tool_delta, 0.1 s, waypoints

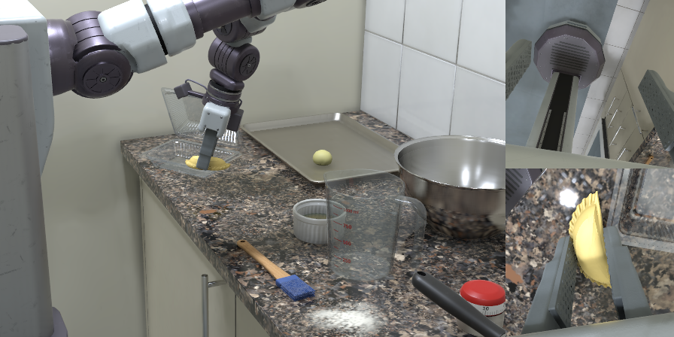R -91 575 1512, -26 96 8, 13 -5 99, 26. L -567 359 1549, 0 100 0, 92 0 39, 104. Camera 622, 0 36 93, 100 -1 0

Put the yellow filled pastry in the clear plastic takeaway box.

R513517504490501528499 L500500500500500500500
